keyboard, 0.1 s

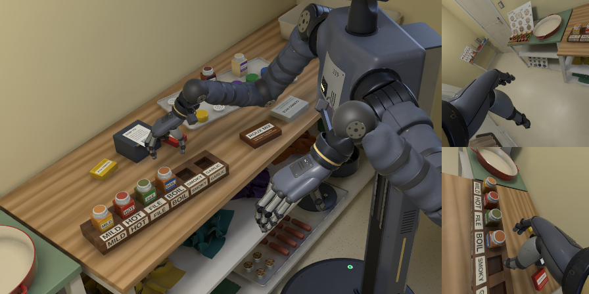R -231 1082 1396, 1 100 1, -99 1 -11, 69, tips 15 5 124, 24 88 125, 7 89 126, -10 40 66, -21 39 60. L 83 777 799, 0 100 0, 98 0 22, 96, tips 15 12 123, 21 -106 124, 4 -106 125, -13 -107 122, -28 -104 102. Base. Camera 1238, -4 61 79, 100 6 0

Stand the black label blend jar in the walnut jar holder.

R> d1 f1 w1 B -15 0 -2.7
